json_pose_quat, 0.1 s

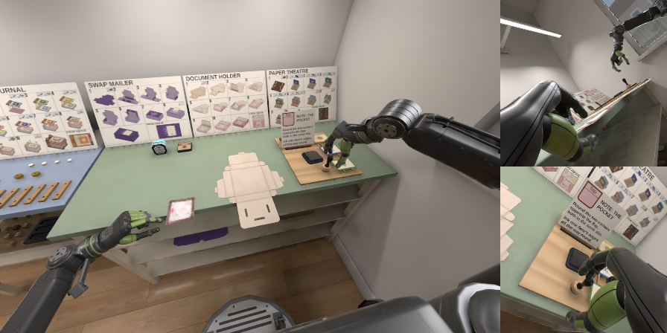R 462 -385 944, 1 0 -100, 100 -10 1, 55, tips 15 12 124, 24 82 126, 7 82 125, -10 40 66, -21 39 59. L 411 223 805, 28 -82 -50, -17 47 -87, 16, tips 15 -25 124, 16 -69 125, 7 -44 74, -10 -40 66, -21 -39 60. Base. Head -12 44. Camera 101 -18 1315, 70 -15 -70, -21 -98 0
{"right": {"position": [0.462, -0.385, 0.944], "rotation": [0.001, 0.740, 0.673, 0.003], "gripper": 0.055, "thumb": [0.015, 0.012, 0.124], "index": [0.024, 0.082, 0.126], "middle": [0.007, 0.082, 0.125], "ring": [-0.010, 0.040, 0.066], "little": [-0.021, 0.039, 0.059]}, "left": {"position": [0.411, 0.223, 0.805], "rotation": [0.078, -0.146, 0.854, -0.494], "gripper": 0.016, "thumb": [0.015, -0.025, 0.124], "index": [0.016, -0.069, 0.125], "middle": [0.007, -0.044, 0.074], "ring": [-0.010, -0.040, 0.066], "little": [-0.021, -0.039, 0.060]}, "base": [0.000, 0.000, 0.000], "head": [-0.211, 0.769]}

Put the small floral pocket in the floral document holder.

{"right": {"middle": [0.006, 0.082, 0.125]}, "left": {"position": [0.412, 0.220, 0.804], "rotation": [0.077, -0.146, 0.854, -0.493], "gripper": 0.017, "little": [-0.021, -0.038, 0.059]}}
